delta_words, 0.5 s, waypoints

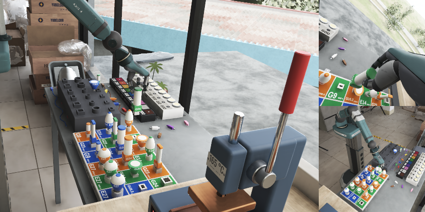R -39 517 1230, 0 100 0, 99 1 16, 15, tips 15 26 124, 15 67 125, 7 45 63. Base. Camera 787, 4 42 90, 100 -10 0

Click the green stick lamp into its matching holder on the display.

R right 0 tipaway 0 close 15t501513497i502486496m500500500 B655501505
